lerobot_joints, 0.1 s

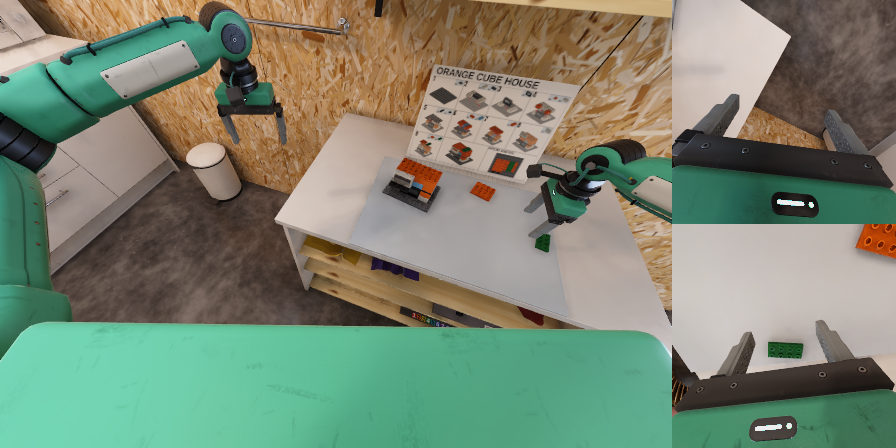R joints 76 83 -85 103 -94 81 -52, 490 -536 72, 0 0 -100, 95 -30 0, 79. L joints 96 39 -85 94 95 -98 55, 620 198 235, 0 0 -100, 0 100 0, 110. Torso joints 556. Base. Camera 127 0 576, 57 1 -82, 1 -100 0
{"right_j1.pos": 75.6, "right_j2.pos": 83.0, "right_j3.pos": -85.1, "right_j4.pos": 103.1, "right_j5.pos": -93.9, "right_j6.pos": 81.1, "right_j7.pos": -52.0, "right_grip.pos": 72, "left_j1.pos": 96.0, "left_j2.pos": 39.3, "left_j3.pos": -85.3, "left_j4.pos": 93.8, "left_j5.pos": 95.2, "left_j6.pos": -98.1, "left_j7.pos": 55.0, "left_grip.pos": 100, "t1.pos": 556.1, "forward.pos": 0.0, "left.pos": 0.0, "turn_left.pos": 0.0}

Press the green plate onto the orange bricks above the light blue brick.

{"right_j1.pos": 72.8, "right_j2.pos": 86.6, "right_j3.pos": -85.6, "right_j4.pos": 100.4, "right_j5.pos": -93.2, "right_j6.pos": 77.5, "right_j7.pos": -48.6, "right_grip.pos": 72, "left_j1.pos": 96.0, "left_j2.pos": 39.3, "left_j3.pos": -85.3, "left_j4.pos": 93.7, "left_j5.pos": 95.1, "left_j6.pos": -98.1, "left_j7.pos": 55.0, "left_grip.pos": 100, "t1.pos": 556.1, "forward.pos": 0.0, "left.pos": 0.0, "turn_left.pos": 0.0}
